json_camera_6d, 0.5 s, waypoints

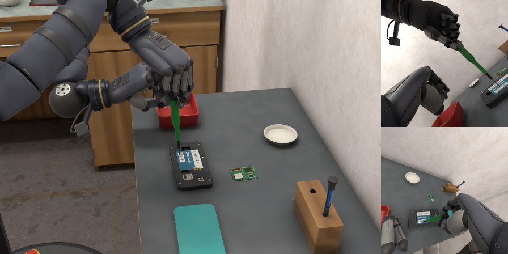R -32 -47 906, 2 87 50, 90 20 -39, 3, tips 19 34 124, 19 58 125, 6 45 63, -10 43 56, -22 42 50. L -30 -58 1036, 85 30 43, -50 68 53, 0, tips 21 -44 80, 18 -48 125, 6 -43 74, -10 -40 67, -22 -39 60. Base. Camera 1489, -1 -83 -56
{"right": {"position": [-0.032, -0.047, 0.906], "rotation": [0.435, -0.455, 0.777, 0.900, 0.199, -0.387], "gripper": 0.003, "thumb": [0.019, 0.034, 0.124], "index": [0.019, 0.058, 0.125], "middle": [0.006, 0.045, 0.063], "ring": [-0.010, 0.043, 0.056], "little": [-0.022, 0.042, 0.050]}, "left": {"position": [-0.030, -0.058, 1.036], "rotation": [0.132, 0.667, -0.733, -0.503, 0.682, 0.531], "gripper": 0.000, "thumb": [0.021, -0.044, 0.080], "index": [0.018, -0.048, 0.125], "middle": [0.006, -0.043, 0.074], "ring": [-0.010, -0.040, 0.067], "little": [-0.022, -0.039, 0.060]}, "base": [0.000, 0.000, 0.000]}

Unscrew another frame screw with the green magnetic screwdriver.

{"right": {"position": [-0.033, -0.045, 0.904], "rotation": [0.430, -0.400, 0.809, 0.902, 0.228, -0.367], "gripper": 0.000, "thumb": [0.021, 0.054, 0.117], "index": [0.020, 0.040, 0.117], "middle": [0.006, 0.045, 0.063], "ring": [-0.011, 0.042, 0.056], "little": [-0.022, 0.042, 0.050]}, "left": {"position": [-0.030, -0.058, 1.036], "rotation": [0.129, 0.667, -0.733, -0.512, 0.678, 0.527], "gripper": 0.000, "thumb": [0.021, -0.044, 0.080], "index": [0.017, -0.048, 0.124], "middle": [0.006, -0.043, 0.075], "ring": [-0.010, -0.040, 0.067], "little": [-0.022, -0.039, 0.060]}, "base": [0.001, 0.000, 0.001]}
